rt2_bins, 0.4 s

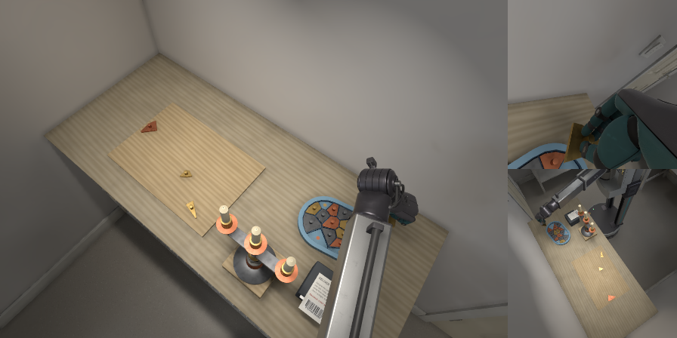R 792 257 167, 1 1 -100, 70 -72 0, 6, tips 15 35 122, 24 54 120, 6 57 123, -8 30 72, -17 31 65. Base. Camera 290 292 971, 33 36 -87, 74 -67 1

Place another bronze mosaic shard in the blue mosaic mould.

0 109 110 82 128 128 71 255 128 128 128 128 128 128 128 128 128 128 128 128 128 128 128 128 128 128
